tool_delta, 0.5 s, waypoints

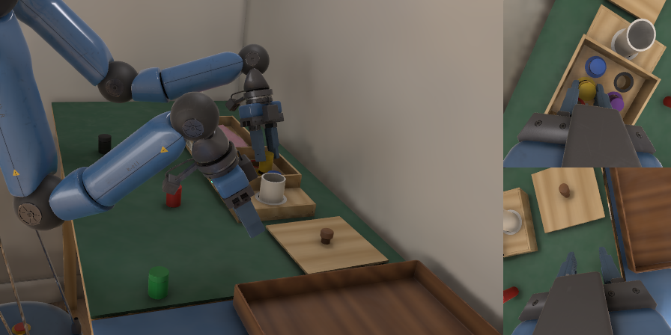R 47 474 870, 47 86 17, 34 1 -94, 45. L 89 495 1237, 24 91 -32, -78 -1 -62, 31. Base. Camera 563, 4 39 92, 99 -11 0

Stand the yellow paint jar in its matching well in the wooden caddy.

L497500504500500501496 B500500500
